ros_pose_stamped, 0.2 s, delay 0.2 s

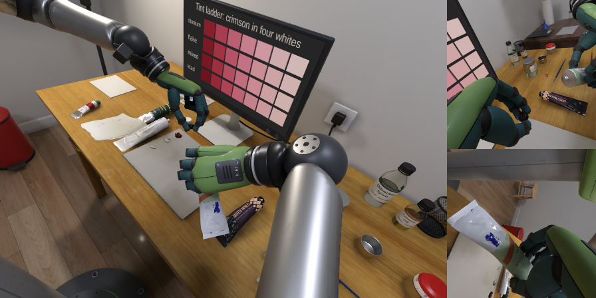R 455 -19 192, 15 71 -69, -99 14 -7, 30, tips 13 25 124, 21 71 125, 5 71 125, -12 69 122, -28 69 109. L 477 128 199, 3 -43 -90, -88 42 -23, 6, tips 14 -37 124, 24 -59 125, 6 -57 124, -10 -43 56, -22 -42 51. Camera 324 -261 520, 41 61 -68, 89 -44 13
right_pose: {position: {x: 0.4553, y: -0.0192, z: 0.1924}, orientation: {x: -0.614, y: 0.683, z: 0.234, w: 0.319}}
right_gripper: {position: 0.0305}
right_thumb: {thumb_x: 0.0130, thumb_y: 0.0252, thumb_z: 0.1242}
right_index: {index_x: 0.0215, index_y: 0.0706, index_z: 0.1248}
right_middle: {middle_x: 0.0046, middle_y: 0.0707, middle_z: 0.1249}
right_ring: {ring_x: -0.0123, ring_y: 0.0685, ring_z: 0.1216}
right_little: {little_x: -0.0276, little_y: 0.0688, little_z: 0.1092}
left_pose: {position: {x: 0.4773, y: 0.1281, z: 0.1991}, orientation: {x: 0.501, y: -0.837, z: 0.199, w: 0.099}}
left_gripper: {position: 0.0064}
left_thumb: {thumb_x: 0.0144, thumb_y: -0.0367, thumb_z: 0.1237}
left_index: {index_x: 0.0237, index_y: -0.0588, index_z: 0.1247}
left_middle: {middle_x: 0.0058, middle_y: -0.0574, middle_z: 0.1242}
left_ring: {ring_x: -0.0105, ring_y: -0.0429, ring_z: 0.0560}
left_little: {little_x: -0.0218, little_y: -0.0418, little_z: 0.0509}

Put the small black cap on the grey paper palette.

right_pose: {position: {x: 0.4525, y: -0.0172, z: 0.1747}, orientation: {x: -0.586, y: 0.693, z: 0.252, w: 0.336}}
right_gripper: {position: 0.0160}
right_thumb: {thumb_x: 0.0128, thumb_y: 0.0413, thumb_z: 0.1202}
right_index: {index_x: 0.0208, index_y: 0.0610, index_z: 0.1224}
right_middle: {middle_x: 0.0038, middle_y: 0.0658, middle_z: 0.1231}
right_ring: {ring_x: -0.0121, ring_y: 0.0670, ring_z: 0.1213}
right_little: {little_x: -0.0275, little_y: 0.0687, little_z: 0.1092}
left_pose: {position: {x: 0.4797, y: 0.1592, z: 0.1492}, orientation: {x: 0.501, y: -0.862, z: 0.075, w: 0.027}}
left_gripper: {position: 0.0000}
left_thumb: {thumb_x: 0.0148, thumb_y: -0.0412, thumb_z: 0.1220}
left_index: {index_x: 0.0235, index_y: -0.0564, index_z: 0.1240}
left_middle: {middle_x: 0.0058, middle_y: -0.0553, middle_z: 0.1237}
left_ring: {ring_x: -0.0107, ring_y: -0.0432, ring_z: 0.0558}
left_little: {little_x: -0.0212, little_y: -0.0411, little_z: 0.0509}
